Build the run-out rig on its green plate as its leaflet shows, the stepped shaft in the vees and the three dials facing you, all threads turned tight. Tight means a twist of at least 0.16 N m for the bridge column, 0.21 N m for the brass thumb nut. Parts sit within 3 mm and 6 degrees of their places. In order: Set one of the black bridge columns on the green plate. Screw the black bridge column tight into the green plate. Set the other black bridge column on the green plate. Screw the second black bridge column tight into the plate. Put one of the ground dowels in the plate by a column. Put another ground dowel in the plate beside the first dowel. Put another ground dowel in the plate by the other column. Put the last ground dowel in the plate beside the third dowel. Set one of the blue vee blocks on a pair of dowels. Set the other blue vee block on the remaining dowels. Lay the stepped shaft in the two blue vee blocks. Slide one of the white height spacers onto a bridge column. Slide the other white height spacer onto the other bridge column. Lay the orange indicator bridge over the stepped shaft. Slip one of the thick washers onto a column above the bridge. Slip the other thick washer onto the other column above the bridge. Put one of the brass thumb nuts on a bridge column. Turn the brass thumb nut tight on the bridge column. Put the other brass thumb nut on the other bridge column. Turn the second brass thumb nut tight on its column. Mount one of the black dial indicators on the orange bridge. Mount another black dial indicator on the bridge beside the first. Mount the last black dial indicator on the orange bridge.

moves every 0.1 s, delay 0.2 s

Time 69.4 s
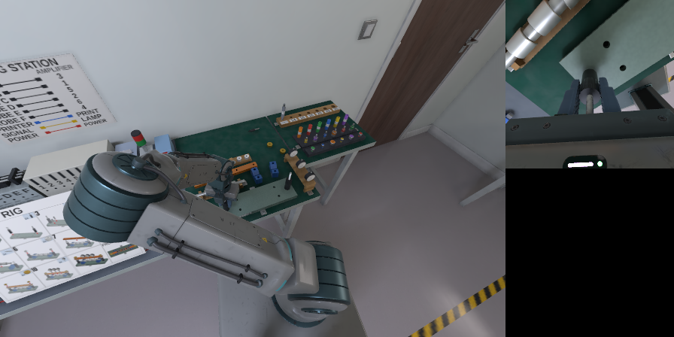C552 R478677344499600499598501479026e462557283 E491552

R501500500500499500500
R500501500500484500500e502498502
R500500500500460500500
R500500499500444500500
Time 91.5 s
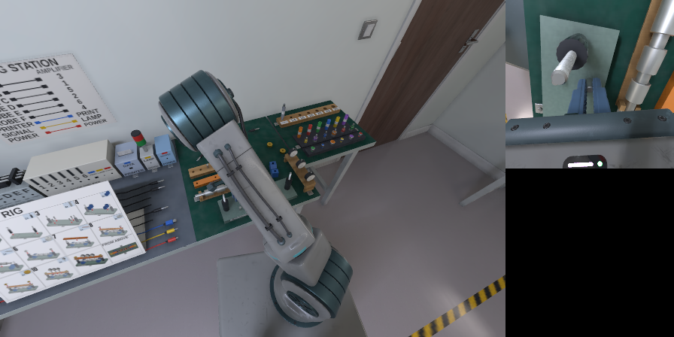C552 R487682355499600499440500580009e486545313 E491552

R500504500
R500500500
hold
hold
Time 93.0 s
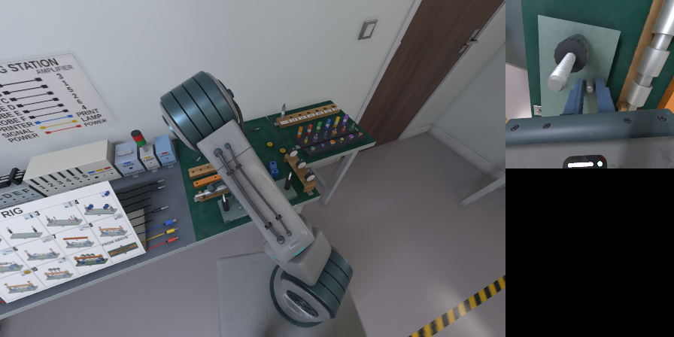C552 R487683355499600499440500580017e486546314 E491552

R494467506500499500507
R484474520500496500500
R473486534500494500500
R464498546500493499500
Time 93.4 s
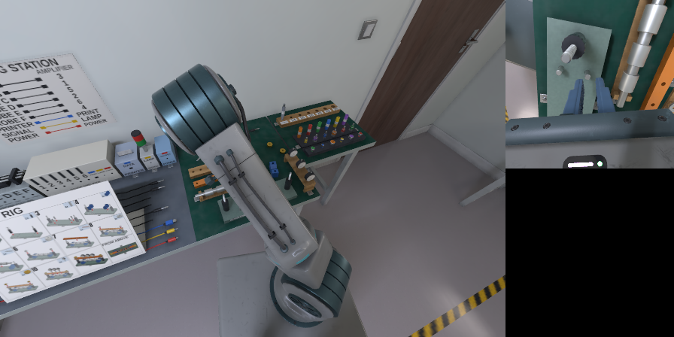C552 R486671356498600500439499580017e487540306 E491552

R459505551500492499500
R457508552500491500500
R458509552500491501500
R461509550500492501500
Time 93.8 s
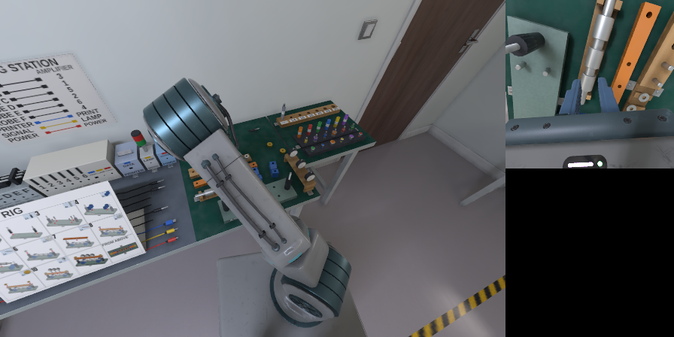C552 R472668373500600499432500573024e480548311 E491552

R464511545500493501500e488542526
R473513532501494501500
R484515519
R493509509
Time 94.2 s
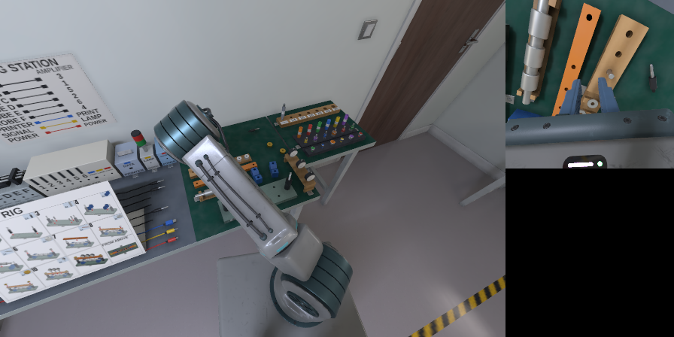C552 R456672394500600498423501564024e474566323 E491552

hold
R500500500500499500500
hold
hold
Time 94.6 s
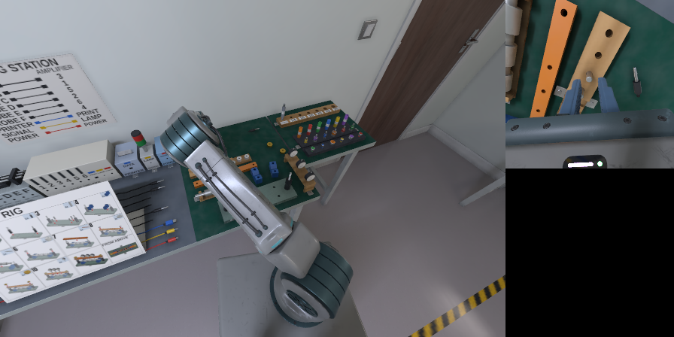C552 R451676399499600499422500562024e473573326 E491552

R500509501
R500516500
R500519500
R500515500
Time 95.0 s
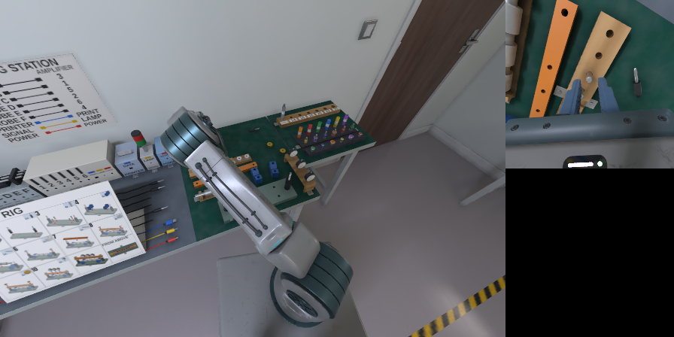C552 R451677400500600499421500561024e472573327 E491552

R500508500
R501502500500500500476
R501500499
hold
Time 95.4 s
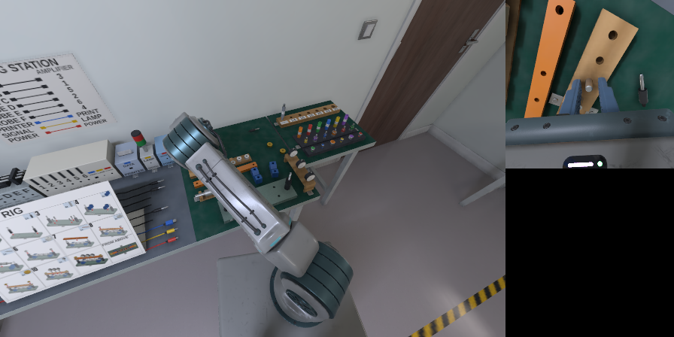C552 R451683399500600499421500561024e472577328 E491552

hold
R500498500
R500488500
R500476500
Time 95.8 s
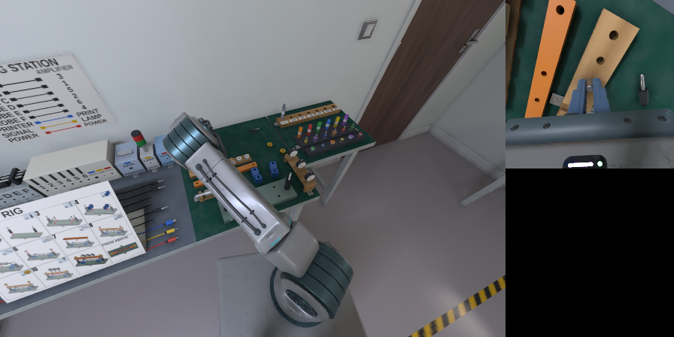C552 R451683399500600499421500561009e472577328 E491552

R503467499500499501500
R509466497500495500500
R525473491500486500500
R540483485500477500500
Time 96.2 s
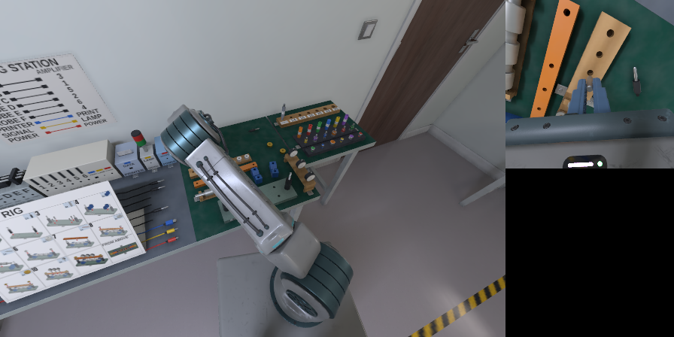C552 R452673399499600499420500560009e474571326 E491552

R554492480500470500500
R560499478500465499500e532467498
R562502477500464499500e535471500
R562503477499464500500e538474503
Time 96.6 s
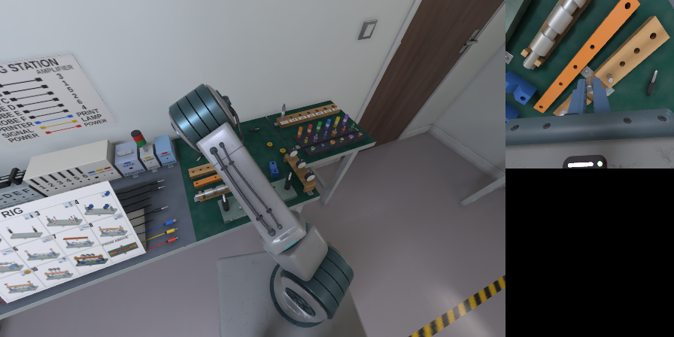C552 R471667392499600500404499527009e483556324 E491552

R562503477499464500500e542476504
R562503477500463499500e543479504
R562503477500463499500e544482503
R561505477500464500500e545486504
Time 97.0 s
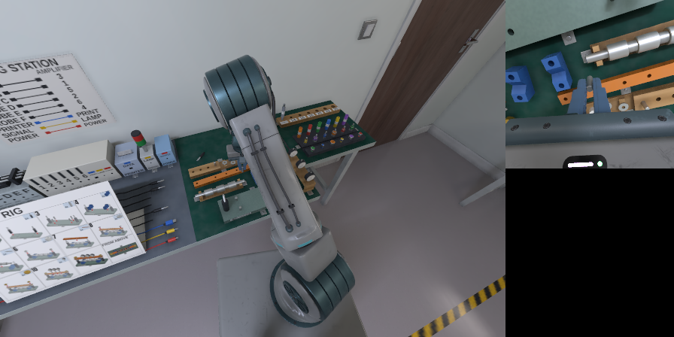C552 R497668383499600499403499474009e499544325 E491552

R557510479500467500500
R549514482500472499500
R532517488499481499500
R516518494499490500500
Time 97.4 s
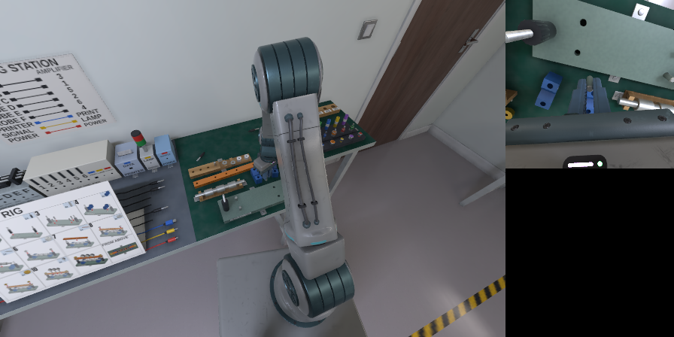C552 R522671374499600500428499430009e518538327 E491552

R505512498
hold
hold
hold
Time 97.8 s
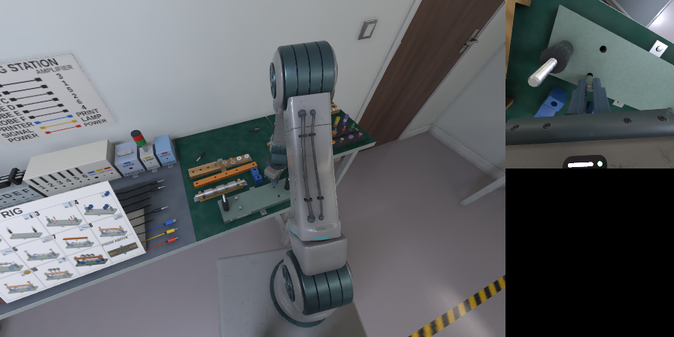C552 R529678371499600499438499421009e526540331 E491552

R500500501
R500502501
R500504500
R500505500
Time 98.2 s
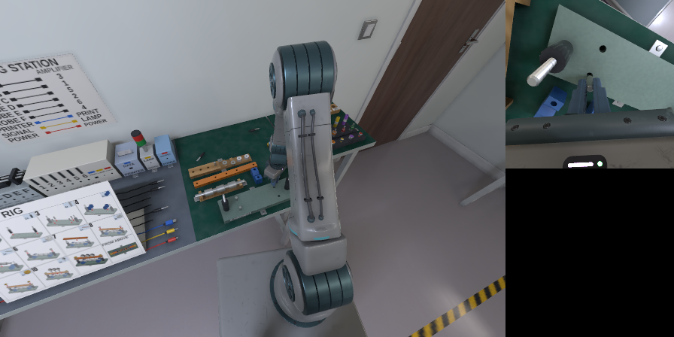C552 R529677371499600499438499422009e526540331 E491552

R500506500
R501506500
R501506500
R500506500
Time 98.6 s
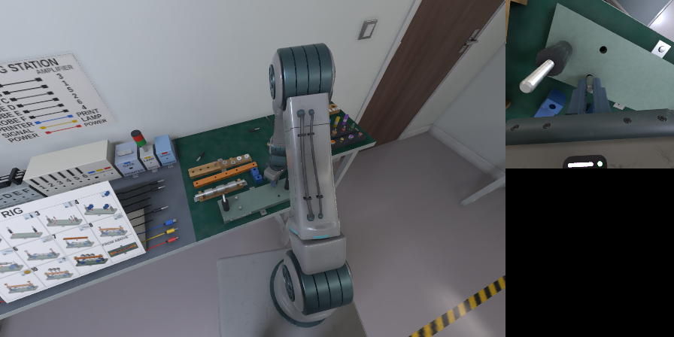C552 R529680371499600499438499422009e526542333 E491552

R500505500
R500505500
R500505500
R500504500
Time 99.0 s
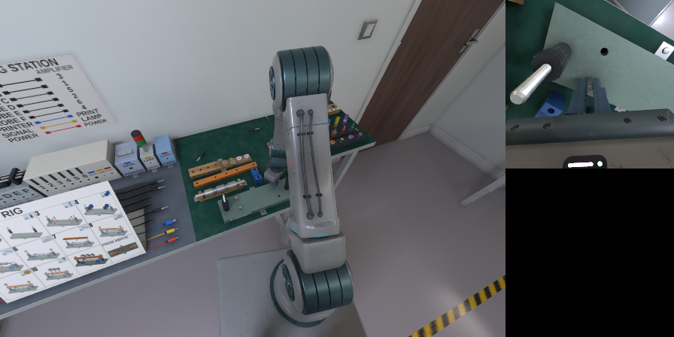C552 R529682371499600499438499422009e526543335 E491552

R500500500
hold
hold
hold
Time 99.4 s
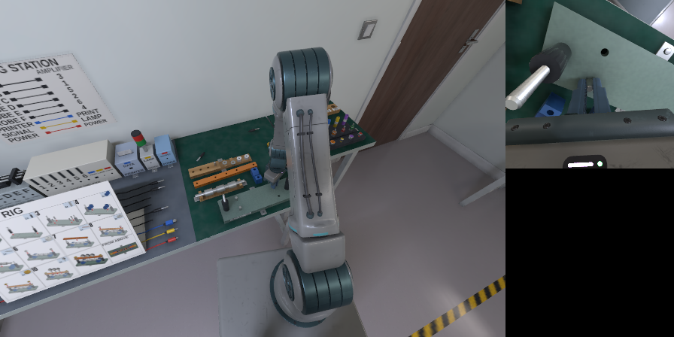C552 R529683371499600499438499422009e526544335 E491552

hold
hold
R500500500500500500510
R500500500500500500508
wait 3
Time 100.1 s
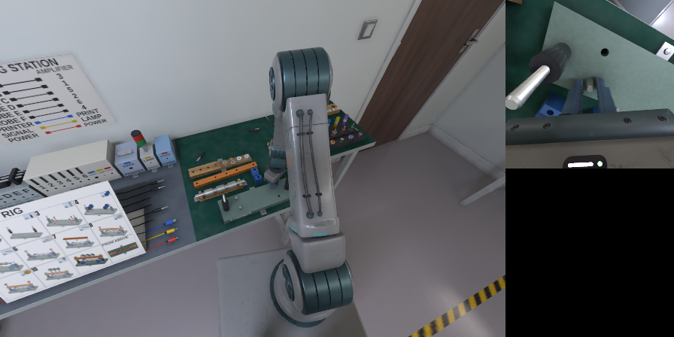C552 R529683371499600499438499422018e526544335 E491552

R500491500
R500480500
R494473503501499500500
R486473507500498500507
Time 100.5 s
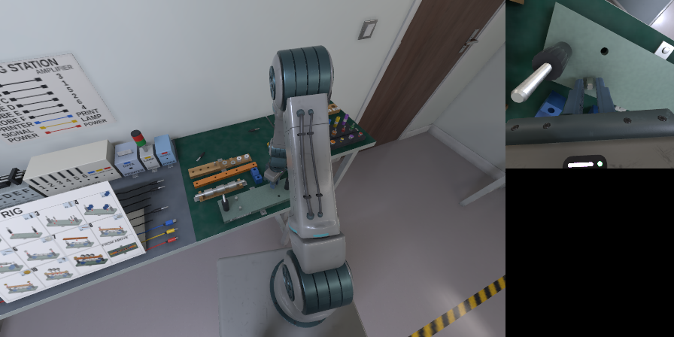C552 R529681371499600499438499422017e526543334 E491552

R469479514500496500500
R454488521500495500500
R444496526500494500500
R440501528500494500500
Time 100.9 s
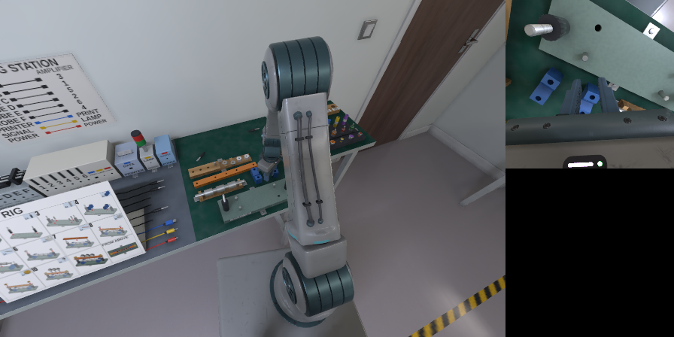C552 R520670376499600500441499419024e522538328 E491552

R440503528500494500500
R440503528500493500500
R440503528500493500500
R440503527500493500500
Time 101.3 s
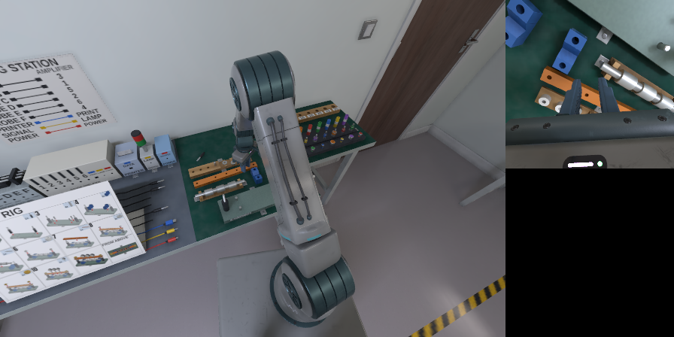C552 R495670387500600499449499414024e510544330 E491552

R443504526501494500500e470530509
R448506524501495501500e473531509
R460509518500496501500
R476512512500497501500
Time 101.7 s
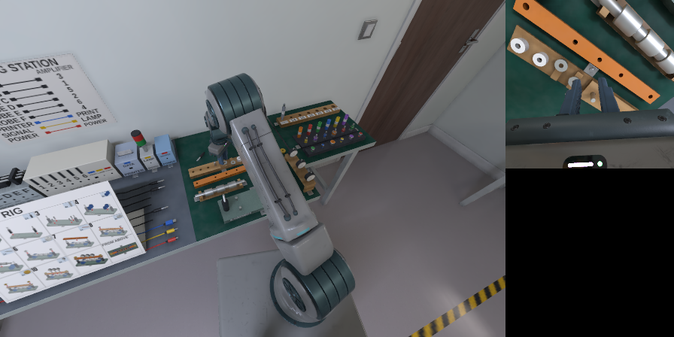C552 R470672399501600499457499409024e497556335 E491552

R489510506
hold
R499500500501500500500
hold
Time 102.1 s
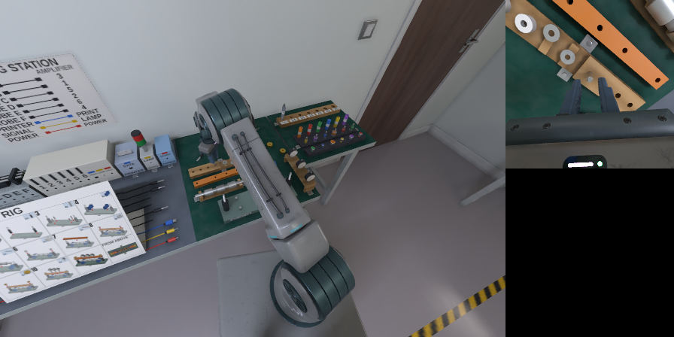C552 R460676403500600499461499408024e491566338 E491552

hold
R501505500
R501514500
R501518500
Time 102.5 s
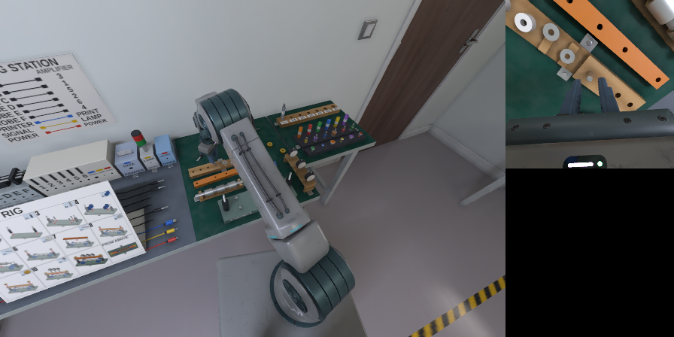C552 R460676403500600500461500408024e490566338 E491552

R500516500
R500510500
R501504500500500500476
hold
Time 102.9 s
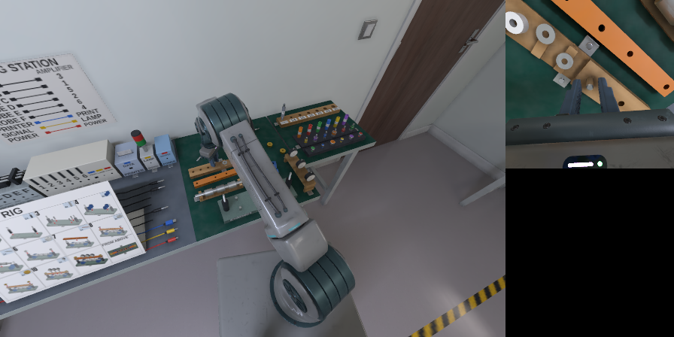C552 R460682403500600499461499408024e490570340 E491552

hold
R500500500
hold
R500491500
R500478500
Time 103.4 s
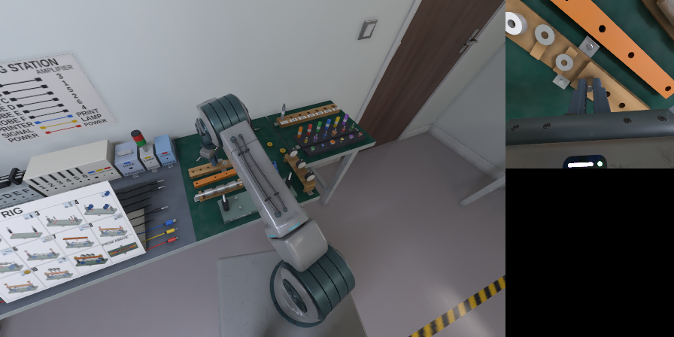C552 R460683403500600499461499408009e490570340 E491552

R503466498
R506460496500499500500
R519464489500496500500
R535474480499493500500
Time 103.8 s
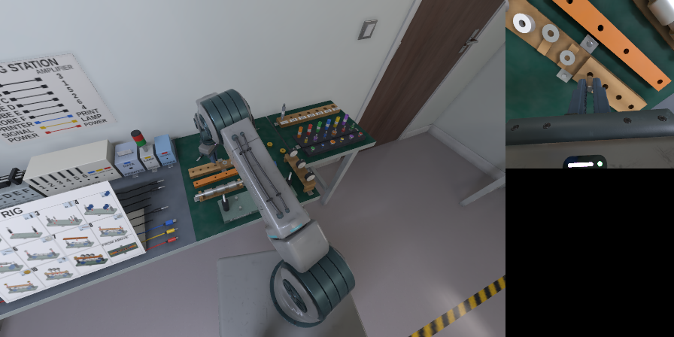C552 R461675403500600500461500408009e491565338 E491552

R548487472499490500500
R554498468500489500500
R556506466500488500500
R557509466500488499500
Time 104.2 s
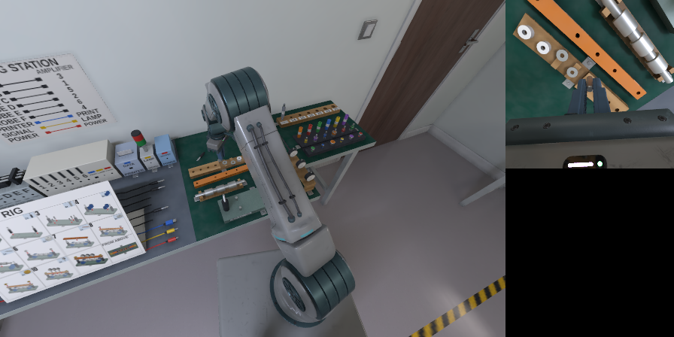C552 R474664395500600499470499405009e501550332 E491552

R557509467499488499500e528482492
R557509467499489500500e529485493
R558510467500489500500
R558510466500488500500
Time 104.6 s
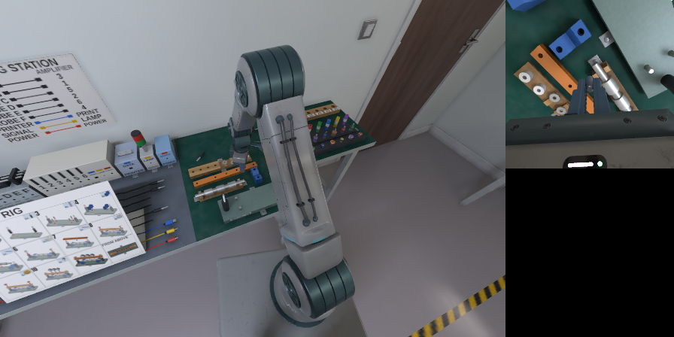C552 R498667381500600500487500401009e514540328 E491552

R553510468500489499500
R549511471500490499500
R537513478499493500500
R523515487499496500500
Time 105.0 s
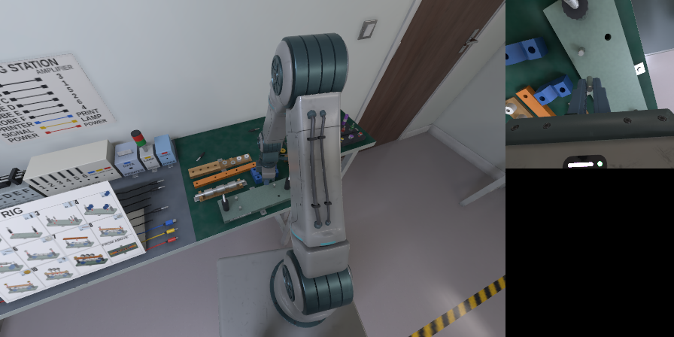C552 R522672367500600500504500400009e528535325 E491552

R511511494500498500500
R503505497
hold
hold
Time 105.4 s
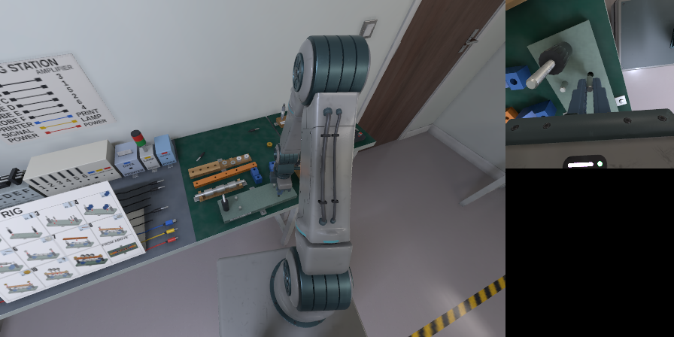C552 R534677360500600499512499401009e536537328 E491552

hold
R500501501
R500503501
R500505500
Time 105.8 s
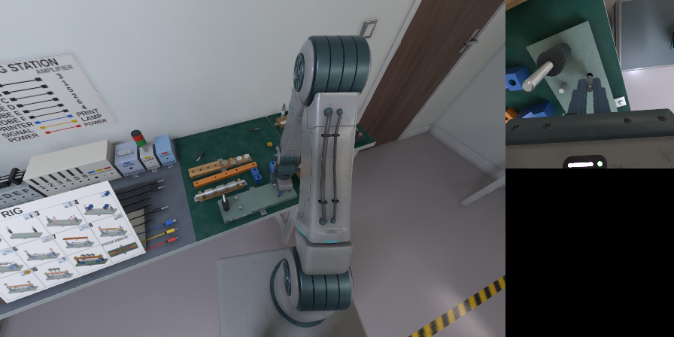C552 R534678360500600500512500401009e536537328 E491552

R500506500
R500506500
R500506500
R500505500
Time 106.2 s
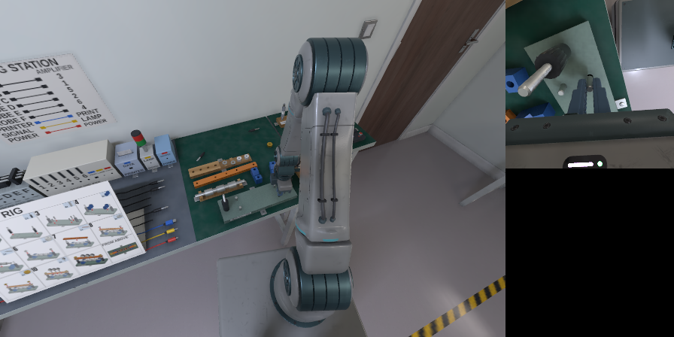C552 R534679360500600500512500401009e536538330 E491552

R500505500
R500506500
R500506500
R500504500
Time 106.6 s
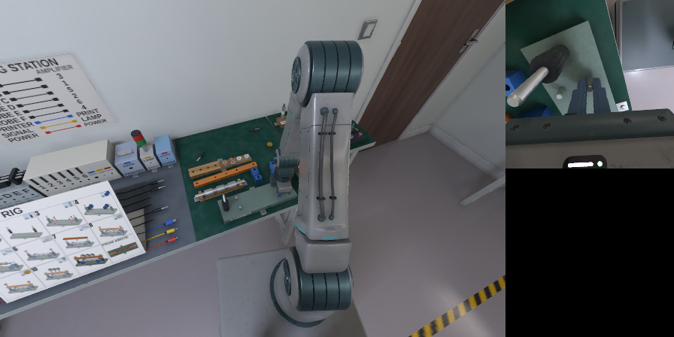C552 R534682360500600500512500401009e536540332 E491552

R500500500
hold
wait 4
R500500500500500500510
R500500500500500500508
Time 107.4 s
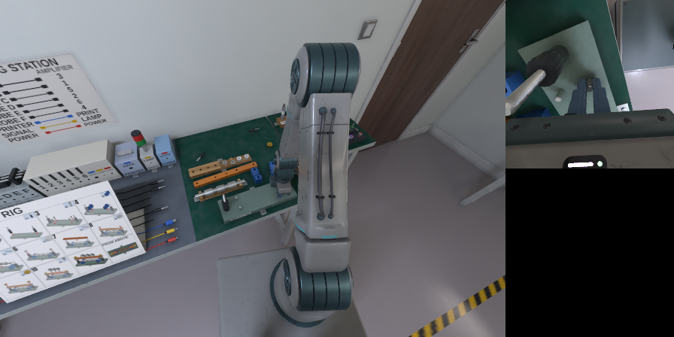C552 R534683360500600500512500401009e536541333 E491552

hold
R500493500
R500483500
R500469502
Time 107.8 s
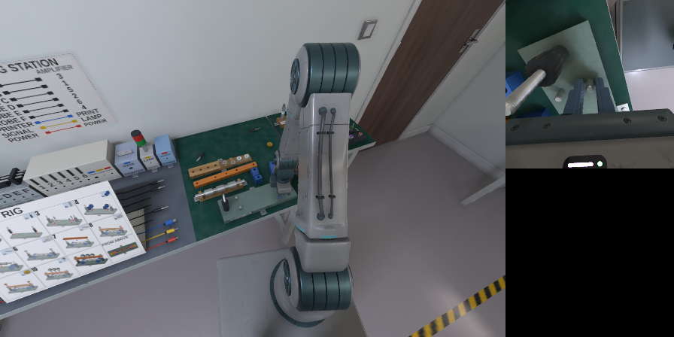C552 R534683360500600500512500401017e536541333 E491552

R500457506500499500540
R499455515500499500540
R498462526499499500540
R497477539499499500531
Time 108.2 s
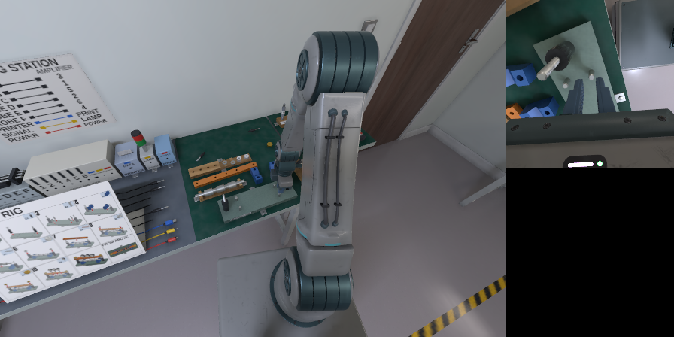C552 R534671361500600500512500401030e537533323 E491552

R496491551
R495506555500499500500
R495517554
R496527544500499500500e494532538
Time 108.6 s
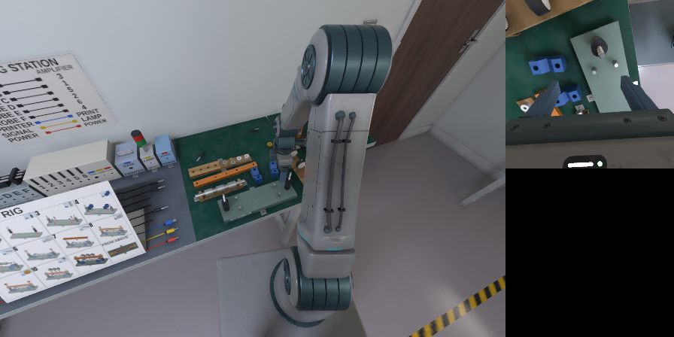C552 R533660374500600499513500401088e537532322 E491552

R498534530
R498534516
R500527506
R500516501
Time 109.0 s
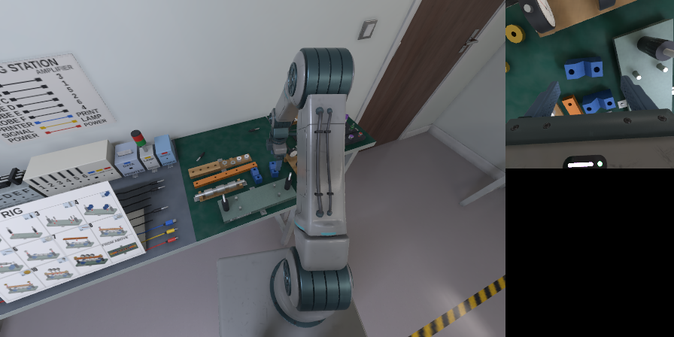C552 R531670395500600498515499401088e535545338 E491552

hold
hold
hold
R500502500
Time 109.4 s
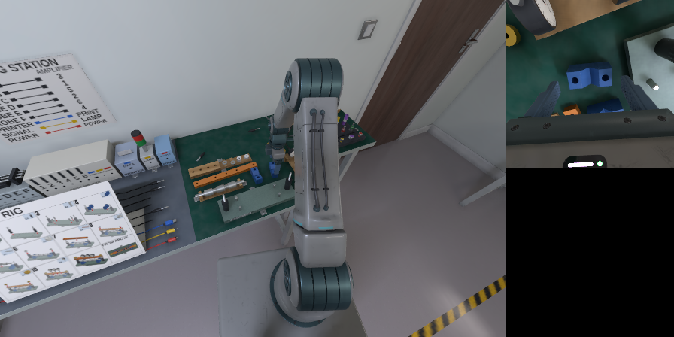C552 R531678397500600499515499401088e535551342 E491552

R501509500
R501517500
R500519500
R500516500
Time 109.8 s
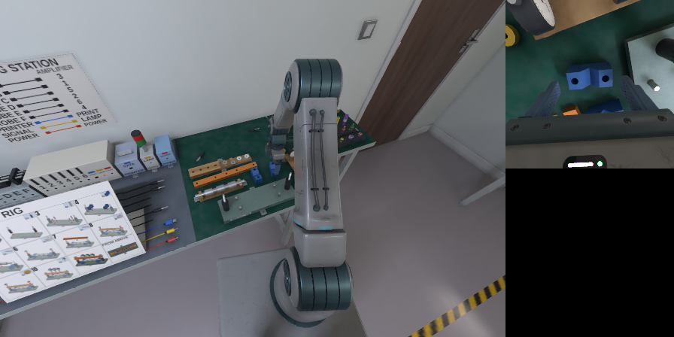C552 R531679397500600499515499401088e535551343 E491552

R500508500501499500500
R500503500501499500460
R500500500500500500460
R500500499500500500460
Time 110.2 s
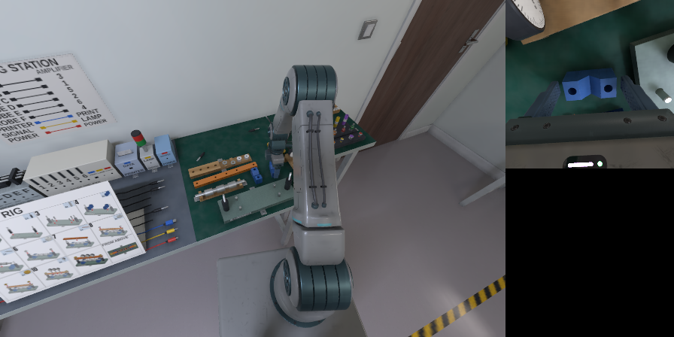C552 R531686397500600500515500401088e535555346 E491552

hold
hold
R500499500500500500490
R500497500500500500490
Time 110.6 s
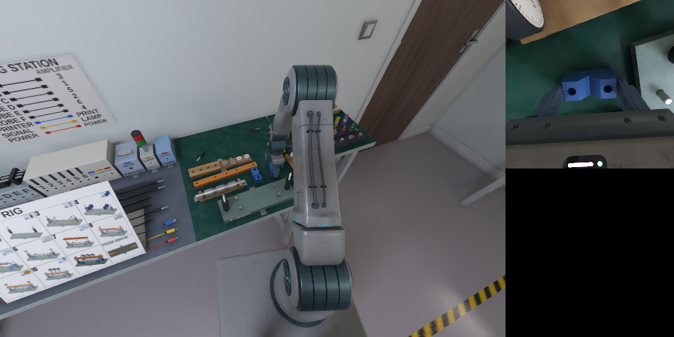C552 R531686397500600500515500401070e535555346 E491552

R500487499500500500490
R499474497
R495462489500498500500
R491457479500495500500
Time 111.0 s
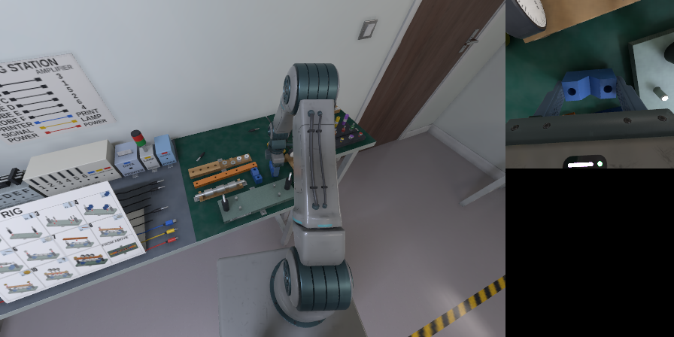C552 R531683396500600500515500401070e535554345 E491552

R490466463500492500500
R493482450500490500500
R503497446499489500500
R511504451499490500500
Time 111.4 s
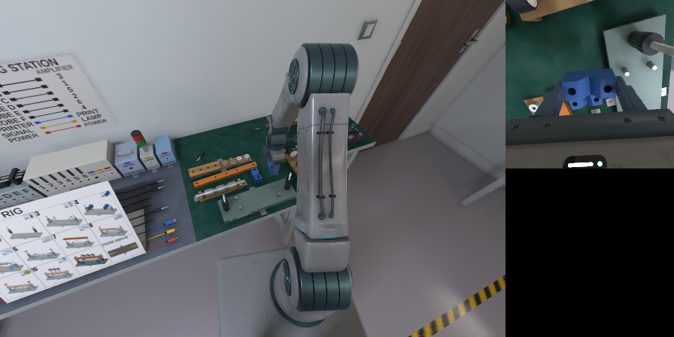C552 R528668385500600500524500403070e535541333 E491552

R512509465500493500500
R509511479500495500500
R504508491
hold
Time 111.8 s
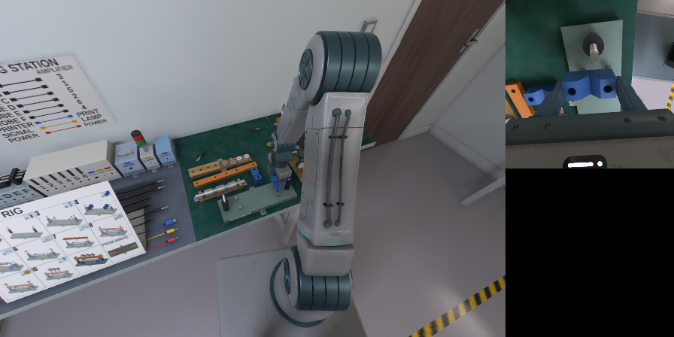C552 R531671367500600500536500407070e537535325 E491552

hold
hold
R501500501
R501502500
R500504500
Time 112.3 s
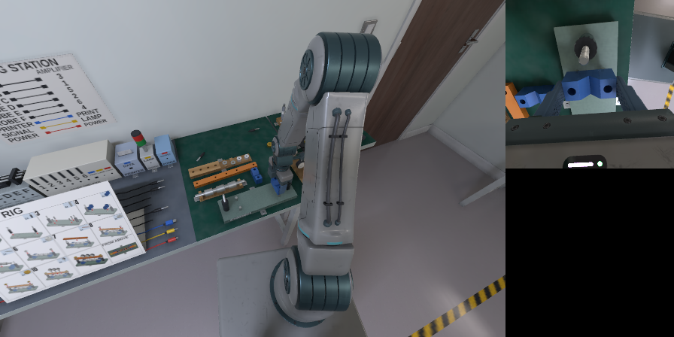C552 R532672366500600500537500407070e538535326 E491552

R500504500
R500504500
R500504500
R500504500
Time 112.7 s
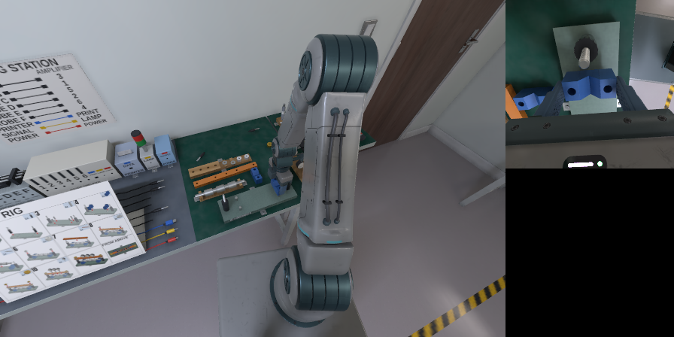C552 R532674366500600500537500407070e538536328 E491552

R500504500
R500505499
R500505499
R500504500
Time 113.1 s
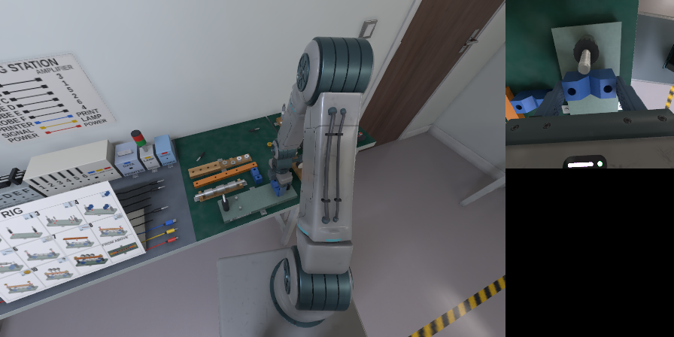C552 R532677366500600500537500407070e538538330 E491552

R500504500
R500504500
R500503500
R500501500
